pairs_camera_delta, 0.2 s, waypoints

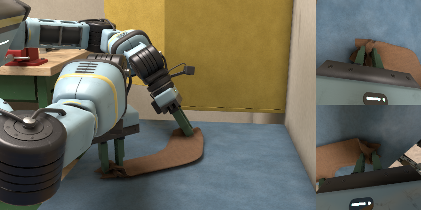R -96 126 921, 1 91 41, -88 21 -43, 21. L 80 66 1140, 53 85 7, -12 15 -98, 21. Base. Camera 370, 0 -97 -25

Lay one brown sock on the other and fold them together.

R: position x=+3 y=+3 z=+2 rotation rx=+0.4 ry=+0.2 rz=-0.9 grip=-5 | L: position x=+0 y=+4 z=-2 rotation rx=-0.7 ry=+0.0 rz=+0.0 grip=-5 | base forward=+0 left=+0 turn_left=+0.0
